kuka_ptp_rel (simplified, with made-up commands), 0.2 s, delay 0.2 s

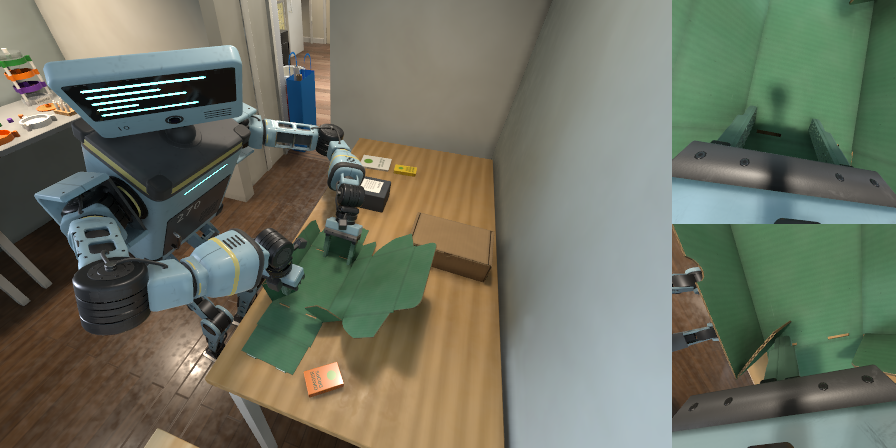R joints 135 30 -114 109 -79 63 -19, 464 -91 54, -4 15 -99, 100 4 -3, 0. L joints 106 42 -87 98 -85 61 -37, 526 112 18, 2 -49 -87, -100 -3 0, 73. Torso joints 351. Base. Camera 812 -508 780, -32 67 -67, 90 43 1

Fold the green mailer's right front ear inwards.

R: PTP_REL {A1 -0.53, A2 -1.08, A3 -0.13, A4 1.32, A5 -1.17, A6 -0.85, A7 2.55}
L: GRIP(73.8)
